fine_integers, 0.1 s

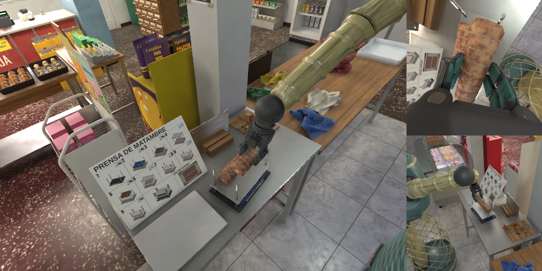R 612 -163 1083, 18 3 -98, -97 -14 -18, 54. Base. Camera 275 301 1722, 59 -43 -69, -65 -76 -8
61233,-16279,108339,-22639,19602,-1750,5420,0,0,0

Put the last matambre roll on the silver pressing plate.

61377,-16262,107511,-22640,19590,-1746,4857,4,0,2
